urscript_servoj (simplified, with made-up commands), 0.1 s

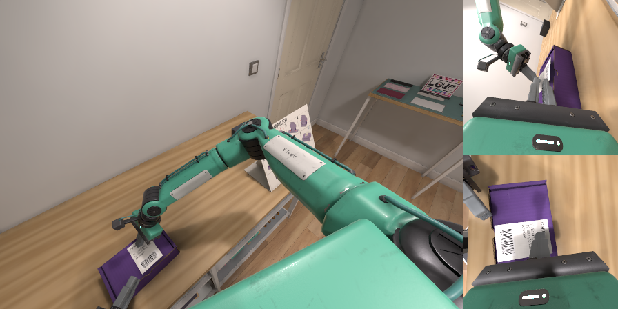R joints 78 4 -115 87 89 -34 -35, 464 183 81, -10 51 -85, 90 41 14, 0. L joints -43 22 -3 120 -52 24 -19, 344 202 93, 81 -58 -9, -16 -8 -98, 8. Torso joints 805. Base. Head -23 45. Camera 128 -31 749, 65 -28 -70, -39 -92 0
right: servoj([1.3573, 0.0621, -2.0008, 1.5234, 1.5553, -0.5973, -0.6167])
right: rq_move(255)
left: servoj([-0.7523, 0.3857, -0.0490, 2.0897, -0.8989, 0.4198, -0.3303])
left: rq_move(236)
set_torso([0.805])
set_base([0.000, 0.000, 0.0000])
set_head([-0.4001, 0.7810])

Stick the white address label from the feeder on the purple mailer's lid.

right: servoj([1.3711, 0.0690, -2.0040, 1.5541, 1.5333, -0.5989, -0.5808])
left: servoj([-0.8734, 0.3910, 0.0432, 2.1651, -0.8559, 0.4723, -0.3463])
left: rq_move(234)
set_head([-0.3975, 0.7807])
